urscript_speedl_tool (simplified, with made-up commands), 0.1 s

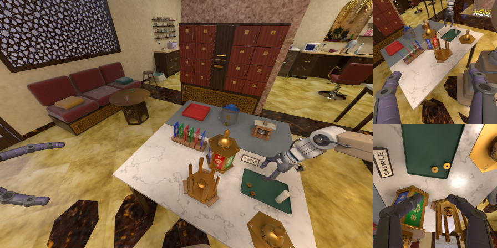R 393 589 340, -33 94 12, -34 0 -94, 47, tips 0 -32 146, 0 32 147. L -343 286 173, 73 56 40, 35 19 -92, 126, tips 0 75 146, 0 -74 147. Base. Camera 766, 0 63 78, 100 0 0

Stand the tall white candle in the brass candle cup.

right: speedl(in_tool([0.248, 0.014, -0.041, 0.48, -0.37, 1.02]), a=5)
right: rq_move(160)
right: set_thumb([0.000, 0.000, 0.000])
right: set_index([0.000, 0.000, 0.000])
left: speedl(in_tool([0.000, 0.000, 0.000, 0.00, 0.00, 0.00]), a=5)
left: rq_move(0)
left: set_thumb([0.000, 0.000, 0.000])
left: set_index([0.000, 0.000, 0.000])
set_base([0.000, 0.000, 0.00])
